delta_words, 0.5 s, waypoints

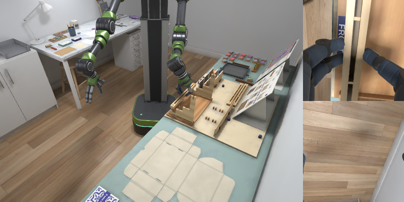R -387 778 1064, -5 98 -18, -32 -19 -93, 126, tips 0 -75 146, 12 74 147, -12 74 147. L 199 806 1107, 6 98 17, 81 5 -58, 20, tips 0 19 144, 12 -18 146, -12 -18 147. Base. Camera 914, -2 61 79, 100 3 0

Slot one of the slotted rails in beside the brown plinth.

R right 0 tipaway 0 L down 11 tipaway 0 close 15t500478490i500521491m500522491 B500500500
